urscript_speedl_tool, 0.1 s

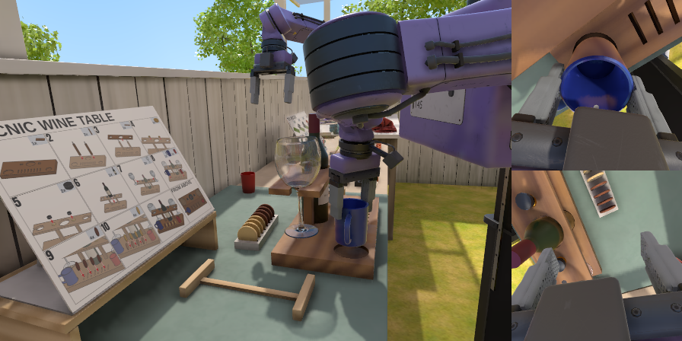R 41 30 950, -10 98 -18, -86 1 52, 94. L 195 262 689, -3 100 8, 92 -1 40, 71. Base. Camera 1153, -1 24 97, 100 5 0

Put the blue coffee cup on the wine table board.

speedl(in_tool([0.000, 0.000, 0.000, 0.00, 0.00, 0.00]), a=5) # right
rq_move(0) # right
speedl(in_tool([-0.012, 0.007, 0.062, 0.00, 0.00, 0.00]), a=5) # left
rq_move(90) # left
set_base([0.000, 0.000, 0.00])
